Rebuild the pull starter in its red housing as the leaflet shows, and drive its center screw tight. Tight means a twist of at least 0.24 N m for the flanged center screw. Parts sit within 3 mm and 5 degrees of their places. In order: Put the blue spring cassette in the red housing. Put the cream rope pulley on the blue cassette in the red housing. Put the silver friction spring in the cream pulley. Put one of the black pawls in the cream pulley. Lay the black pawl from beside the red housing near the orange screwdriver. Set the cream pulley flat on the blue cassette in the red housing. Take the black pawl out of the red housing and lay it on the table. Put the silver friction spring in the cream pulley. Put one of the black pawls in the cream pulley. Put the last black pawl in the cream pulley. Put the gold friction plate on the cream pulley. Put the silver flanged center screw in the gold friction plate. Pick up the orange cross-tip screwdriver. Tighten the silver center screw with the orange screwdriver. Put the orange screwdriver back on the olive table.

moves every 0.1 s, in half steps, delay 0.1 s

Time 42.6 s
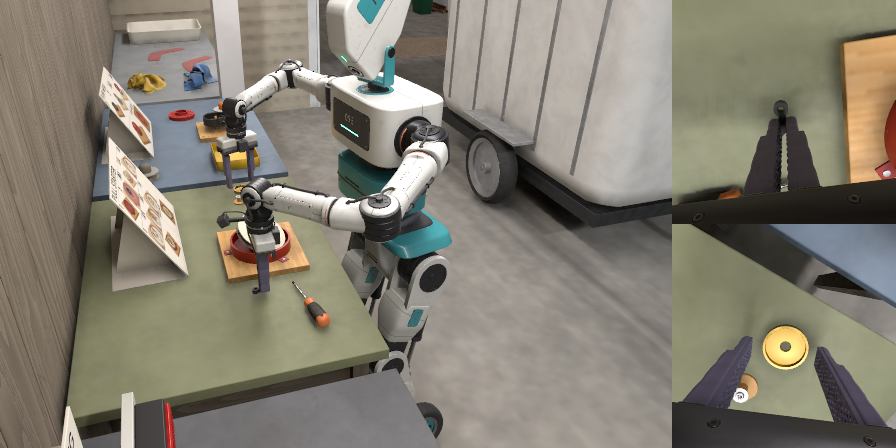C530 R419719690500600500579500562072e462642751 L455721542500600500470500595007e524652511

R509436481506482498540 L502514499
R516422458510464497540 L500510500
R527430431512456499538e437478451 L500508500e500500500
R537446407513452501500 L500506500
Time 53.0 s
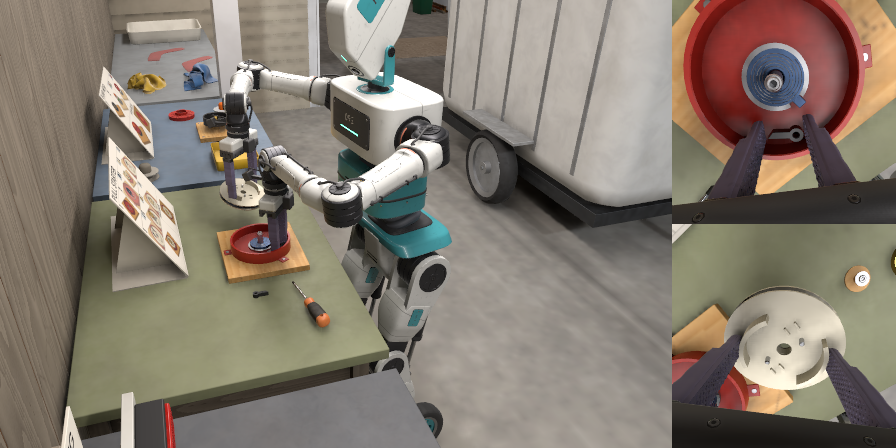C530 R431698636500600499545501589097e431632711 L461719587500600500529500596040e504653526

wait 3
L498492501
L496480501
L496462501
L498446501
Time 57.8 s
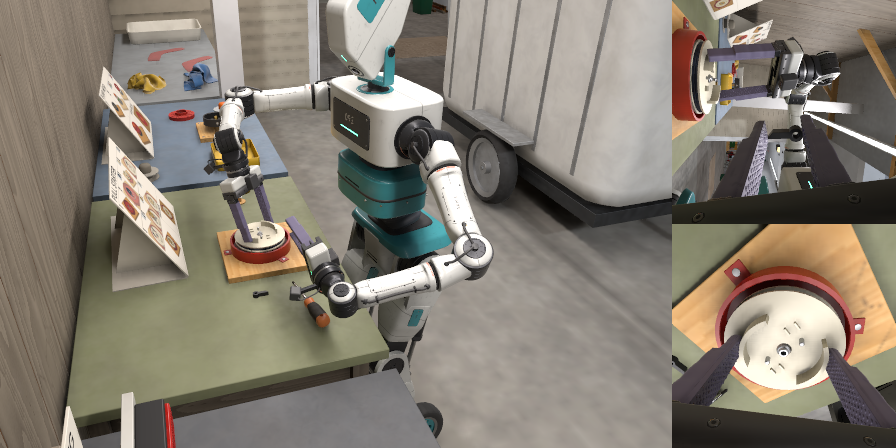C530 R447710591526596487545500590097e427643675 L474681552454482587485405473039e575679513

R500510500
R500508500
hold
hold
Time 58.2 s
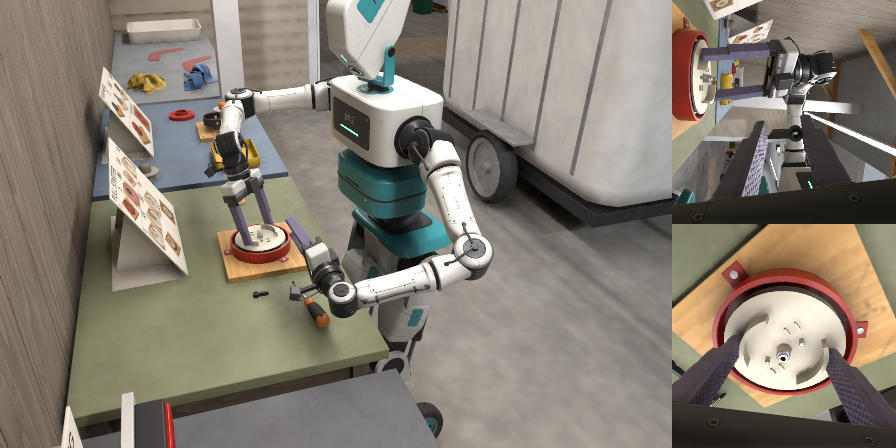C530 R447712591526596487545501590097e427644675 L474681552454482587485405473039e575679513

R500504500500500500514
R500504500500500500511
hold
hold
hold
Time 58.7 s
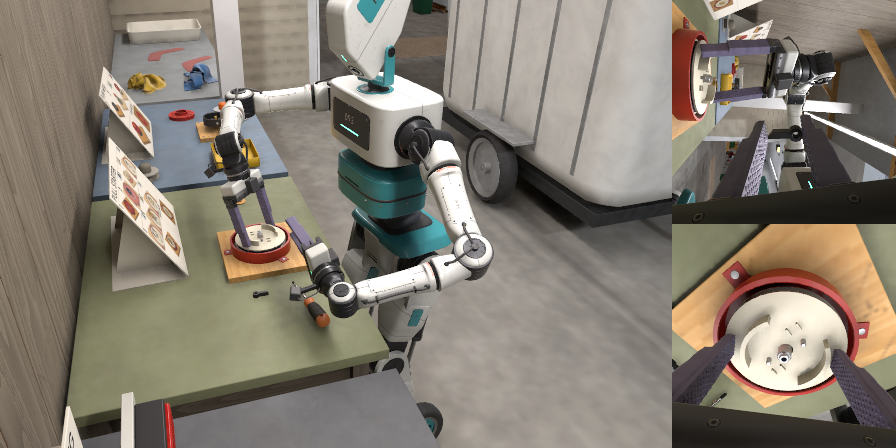C530 R447712591526596486545501589111e427644675 L474681552454482587485405473039e575679513

hold
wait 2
R500490500
R501476502
R500460500e498472499
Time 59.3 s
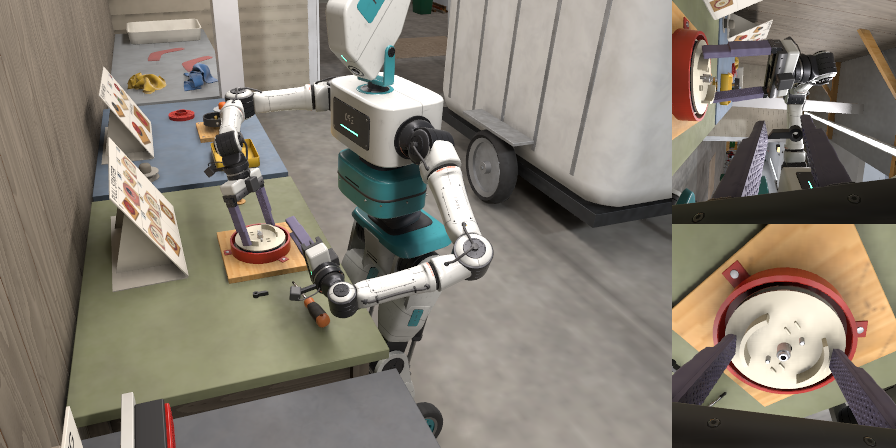C530 R447710591526596487545500590108e427644675 L474681552454482587485405473039e575679513

R500456500
R500472500
R500490500
hold
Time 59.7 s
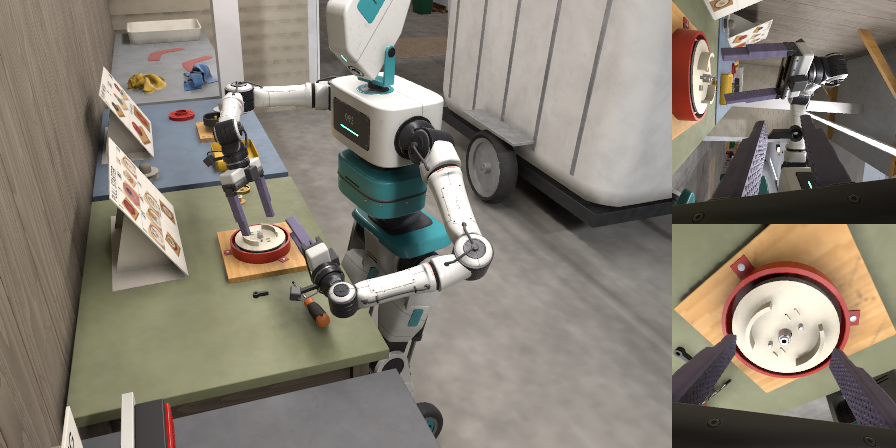C530 R447703592526596487545501590108e427639676 L474681552454482587485405473039e575679513

hold
R507474494489514482460
R511448489476528465460
R517446487472532458460
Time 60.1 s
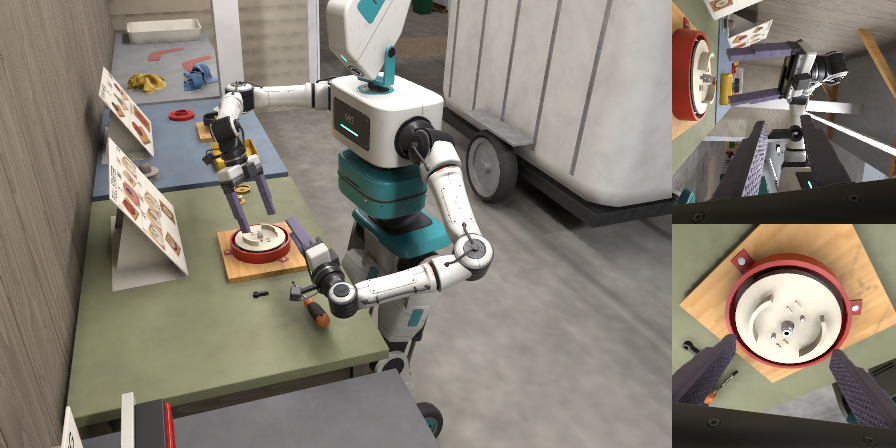C530 R448699590533592479551501586108e427640678 L474681552454482587485405473039e575679513

R524454483471532456500
R530458479470534456460
R530458479470534456460 L499500502
R530458479471532456460 L491500521
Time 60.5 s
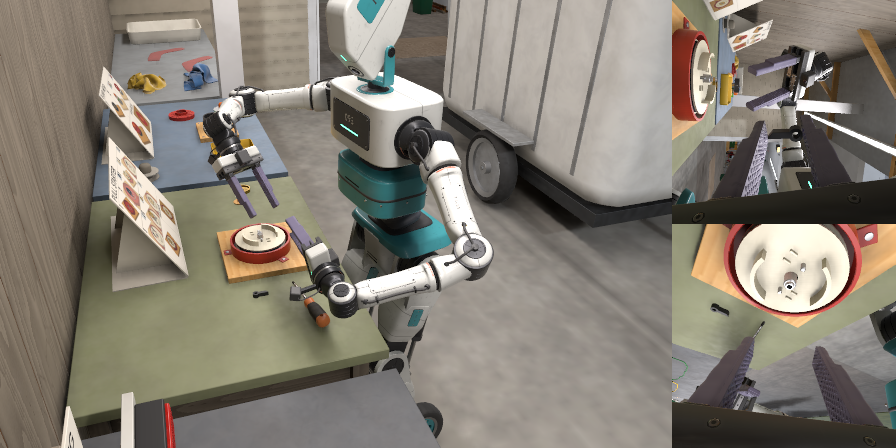C530 R454689587550570450572499570068e427648693 L474681552454482587485405473039e575679513

R529460478471532456460 L481502538e490530515
R527464476470534456475 L475502546e485540523
R525468470470532458500 L476502548e485538523
R529480453472530460500 L477502546e483536523
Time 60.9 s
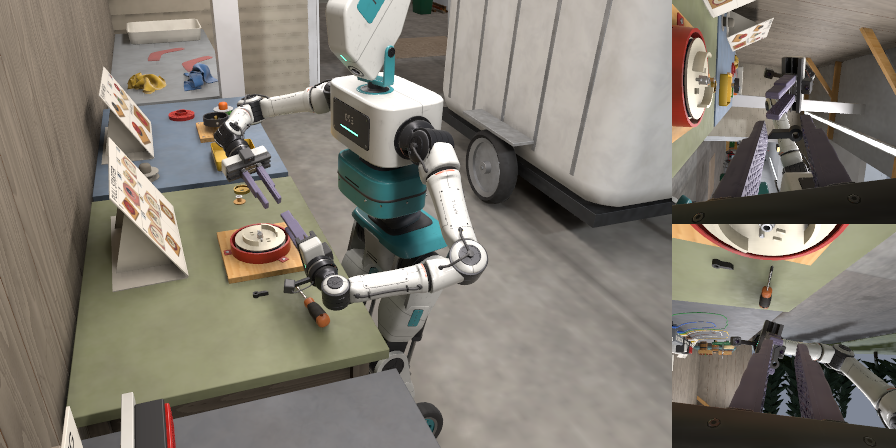C530 R460680581552539424585486551026e431659706 L469681560455482587485405473039e574684516

R529492438476526465500 L480502541500500500500e483534523
R519498457487516481500 L488502524e490520515
L496502507
hold
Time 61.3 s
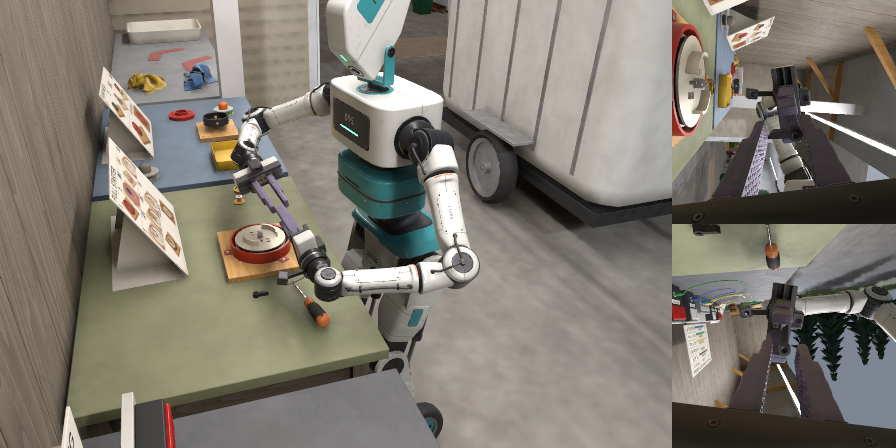C530 R465678572545518413588475540026e435670706 L466681567455482587485405473039e570690520

R500502500 L500500500
hold
hold
R506502492
R512506484
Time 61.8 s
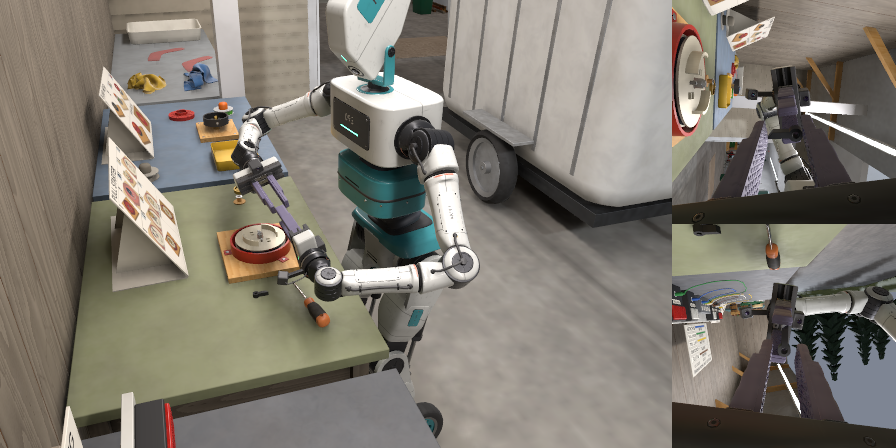C530 R465679572545518413588475540026e435670706 L466681567455482587485405473039e570690520

R511506480
R510504483
R508504485
R507502488
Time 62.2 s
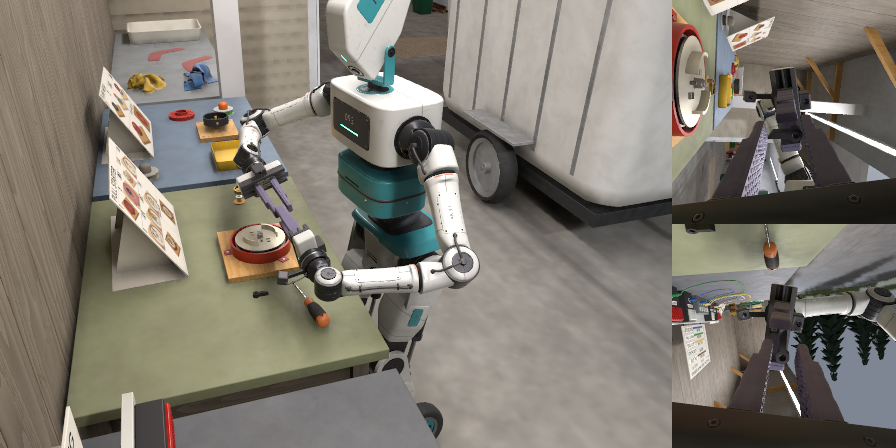C530 R468680568545518413588475541026e434670702 L466681567455482587485405473039e570690520

R504502493
hold
R500500500
hold
R500500500499500498481
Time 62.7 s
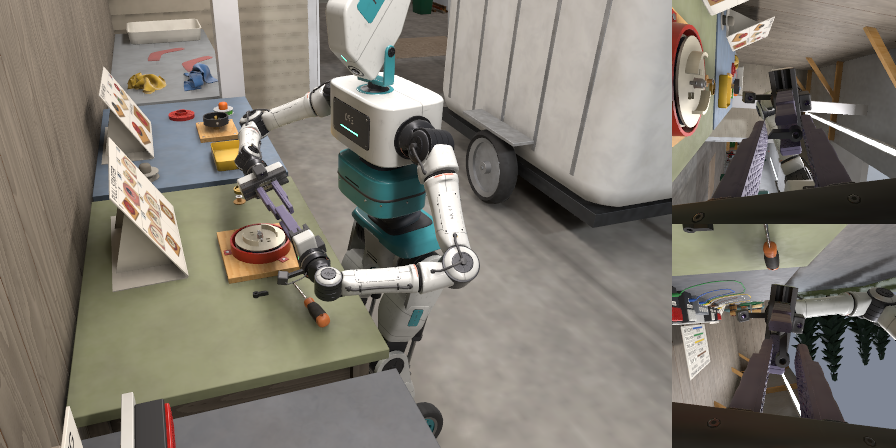C530 R468680566545518413588475540026e434670700 L466681567455482587485405473039e570690520

hold
hold
hold
hold
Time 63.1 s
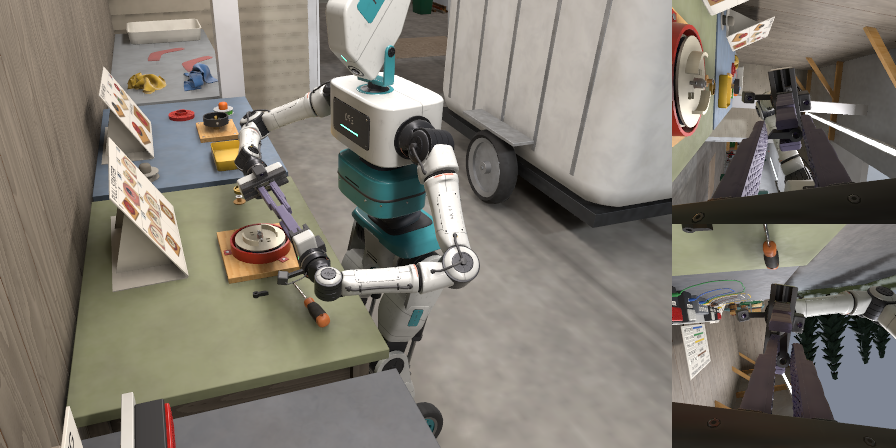C530 R468680566545517413588474540015e434671701 L466681567455482587485405473039e570690520

hold
hold
hold
L500500500500500500515
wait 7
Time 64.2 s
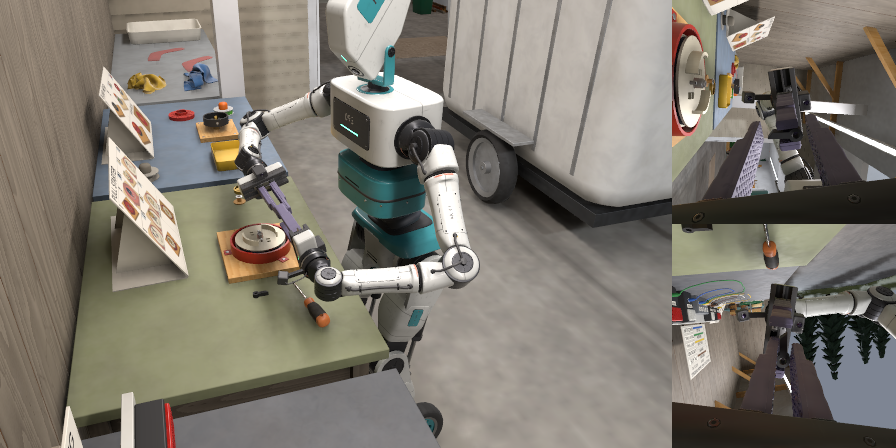C530 R468680566545517413588474540015e434671701 L466681567455482587485405473054e570690520

hold
hold
L512504476500500500540e506508507
R497498505 L524510452500500500540e511516516
R486496525 L531512446500500500540e510518520
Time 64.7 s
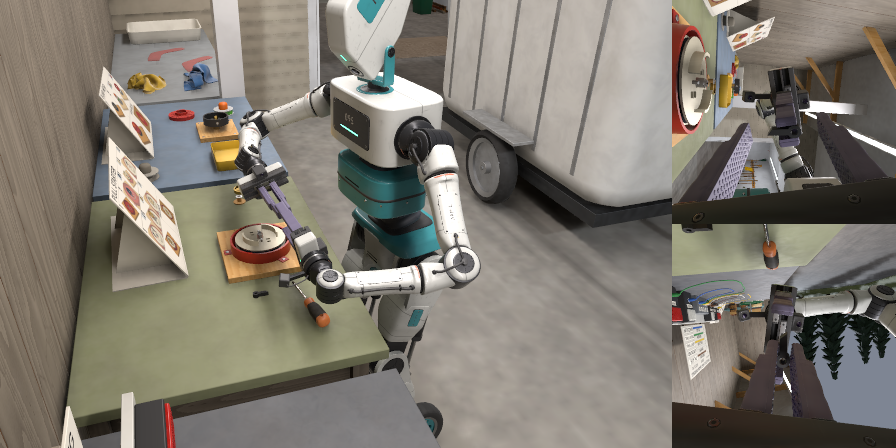C530 R468680567545517413588474540015e434671700 L468682564455482587485405473086e571691521

R476494548501496504500 L534512449497502503534e505516517
R470504564508482521500 L548514454485514512500e491502498
R467516569513466540500 L563518456471526524500e478484479
R463522570517458547500 L571520458463532533500e475470469
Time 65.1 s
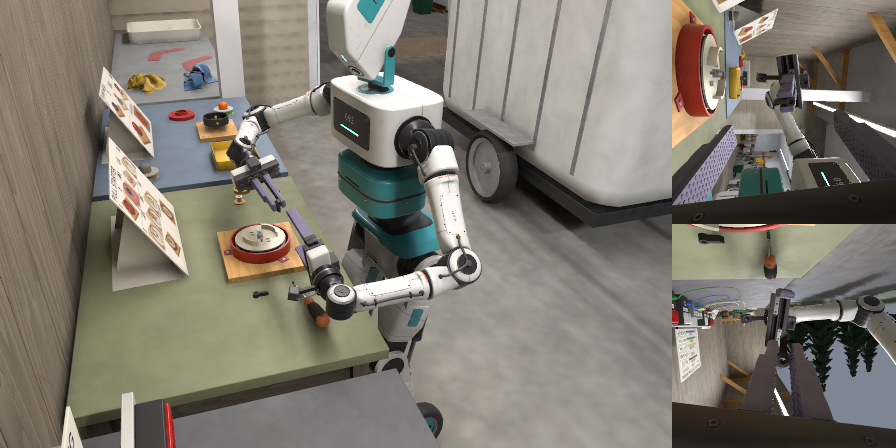C530 R462681580553529420585486551015e434667708 L479686551464489593492401485128e571692522

R464526572518456549500 L577520463461534533500e480462466
R462526575518456551500 L579522462459534534500e485462469
R458526576520456551500 L580522460458536536500e493456467
R456526574520456551500 L578524458458536536500e505436459
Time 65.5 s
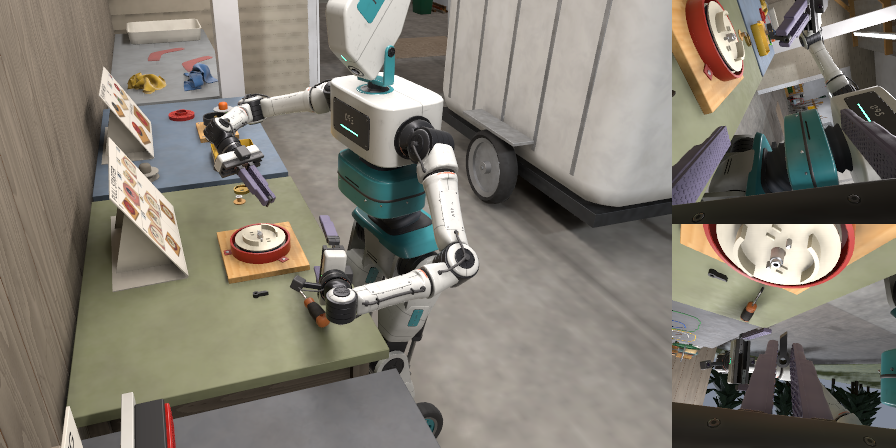C530 R455686594559555441569505572015e431659707 L494690544486509599515402511128e568686517

R456526574518456549500 L577524456459536534500e523412454
R454524575518456549500 L577522454459536534500e532400458
R452524575518456551500 L576522452459534534500e538412471
R450522574518456551500 L574524453460534536500e544430486
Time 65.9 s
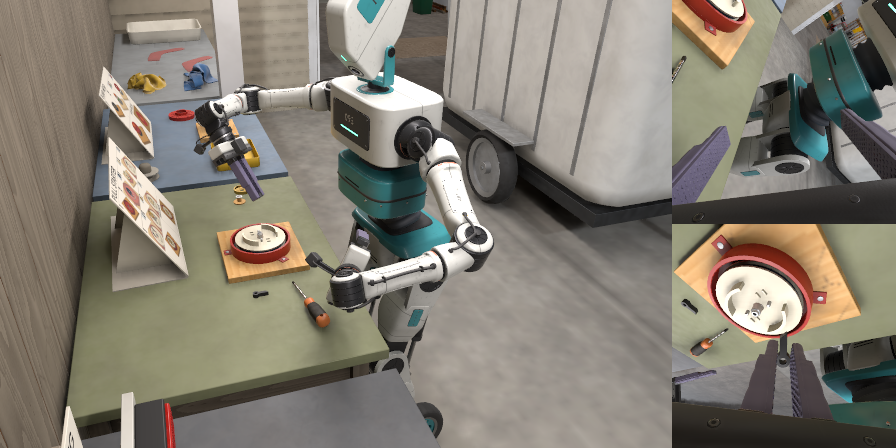C530 R443692612545584471533515593015e429648704 L513695533507542591549419533128e575664507

R449520572520456551500 L572524451460534536500
R449520570520458551500 L569524450459534534500
R450524568518458549500e504474515 L569522450459534534500e531462500
R456532558513462542500 L567520451459534534500e566378515
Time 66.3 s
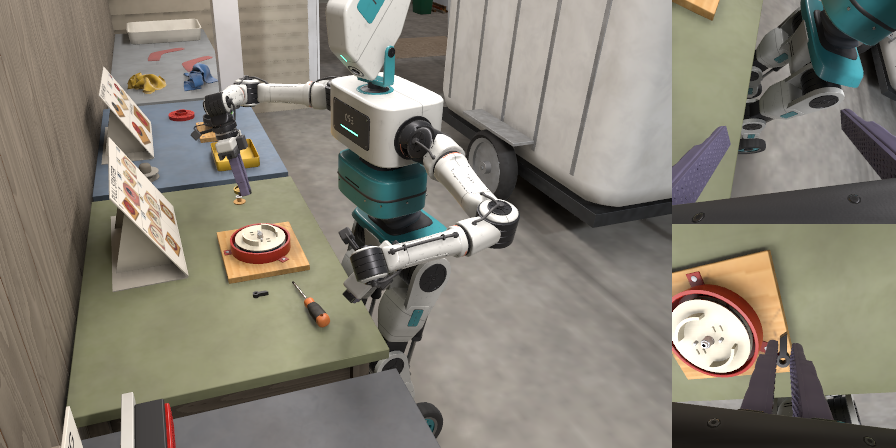C530 R434696626520598491501509600015e429644705 L527700524513566574573443538128e584653506

R463546545513470534500 L572524445457536539500e572326530
R477566529508484521500 L572518443457536539500e564330551
R491580513 L568518444460534536500
R499588504 L564518447459534534500
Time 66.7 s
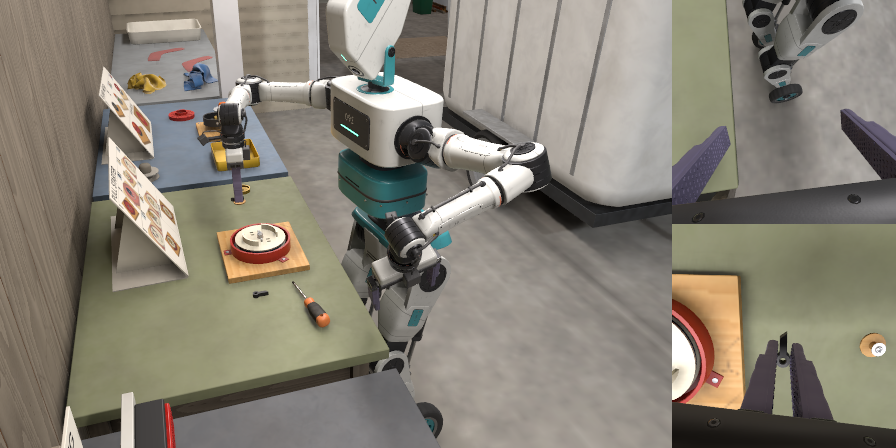C530 R427708635500600500482500598015e430644709 L542705512508588546593477528128e597625513

R500582500 L557514451463530533500
R502550499 L535508470477518521500
R501516498 L511502489
hold
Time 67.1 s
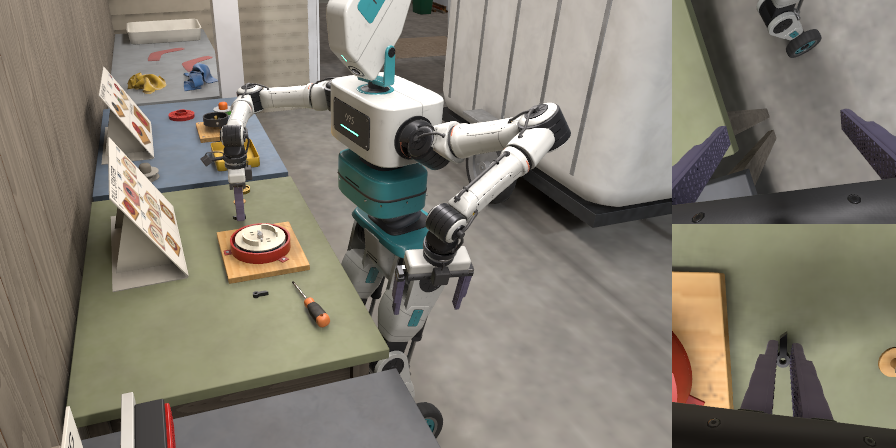C530 R427722635500600500482500598015e431651710 L551707504496597525599501513128e608609527

R500500500
hold
R500500500
R500508500
R500516500 L500500500500502500500
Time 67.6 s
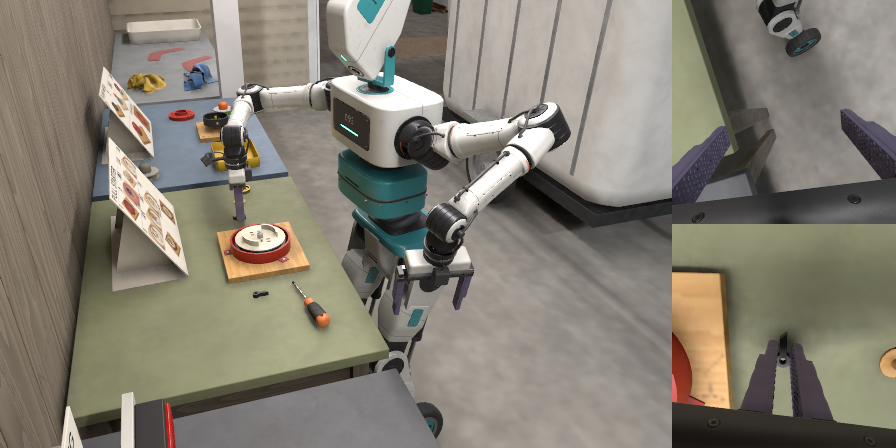C530 R427722635500600500482500598015e431651710 L551707504496597525599500513128e608609527

R500514500
R500508500 L500500500500500500500
R500504500
hold
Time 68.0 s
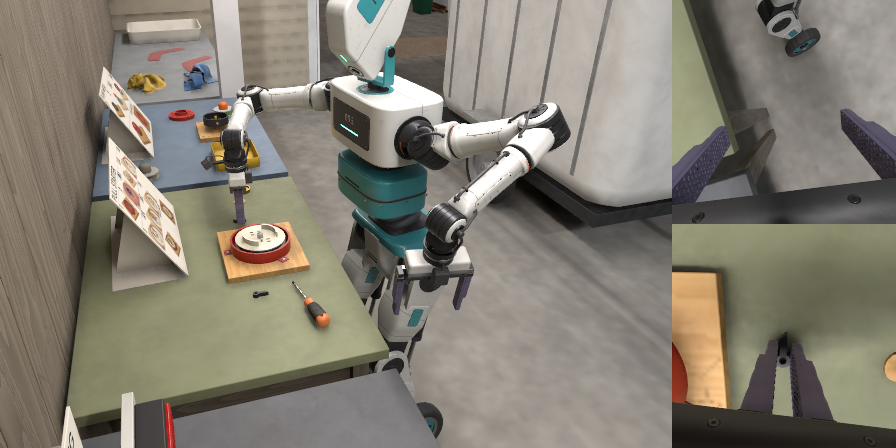C530 R427725635500600500482500598015e431652710 L551707504497597526599500513128e608609527

hold
R500500500500500500514
R500500500500500500511
hold
hold
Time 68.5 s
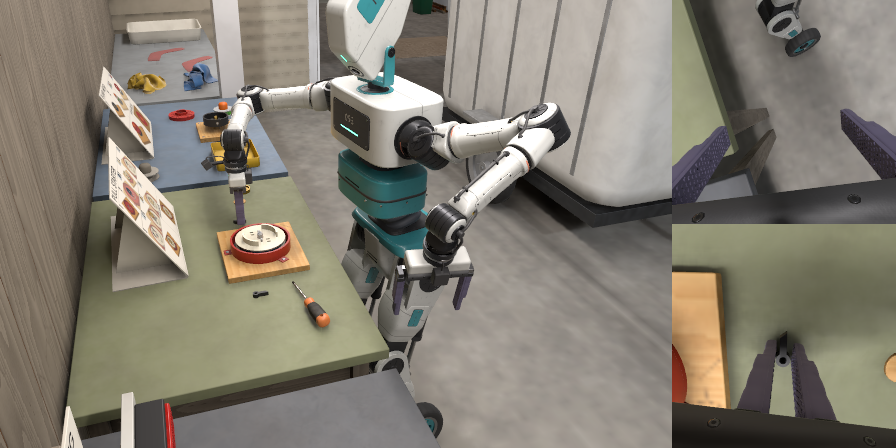C530 R427725635500600500482500598028e431652710 L551707504497597526599500513128e608609527

hold
hold
hold
hold
